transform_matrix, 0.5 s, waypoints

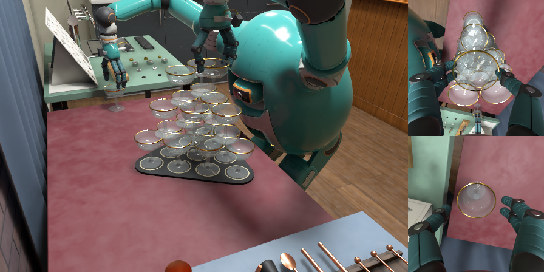R 425 -460 839, 1 1 -100, -17 98 1, 91, tips 0 -55 146, 12 54 147, -12 54 147. L 319 66 1030, 0 0 -100, 99 12 0, 71, tips 0 45 145, 12 -43 147, -12 -43 147. Base. Camera 803 760 1290, -48 -73 -49, -84 54 1
right matrix: -0.985 -0.173 0.010 0.425 -0.172 0.985 0.009 -0.460 -0.011 0.007 -1.000 0.839; gripper: 0.091; thumb: 0.000 -0.055 0.146; index: 0.012 0.054 0.147; middle: -0.012 0.054 0.147
left matrix: -0.124 0.992 -0.001 0.319 0.992 0.124 -0.001 0.066 -0.001 -0.002 -1.000 1.030; gripper: 0.071; thumb: 0.000 0.045 0.145; index: 0.012 -0.043 0.147; middle: -0.012 -0.043 0.147
base: 0.000 0.000 0.000

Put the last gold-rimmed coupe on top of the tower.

right matrix: -0.985 -0.173 0.008 0.425 -0.173 0.985 0.009 -0.460 -0.009 0.007 -1.000 0.813; gripper: 0.092; thumb: 0.000 -0.056 0.145; index: 0.012 0.054 0.146; middle: -0.012 0.054 0.146
left matrix: -0.125 0.992 -0.007 0.321 0.992 0.125 0.003 0.063 0.004 -0.006 -1.000 1.005; gripper: 0.056; thumb: 0.000 0.037 0.145; index: 0.012 -0.037 0.146; middle: -0.012 -0.036 0.146
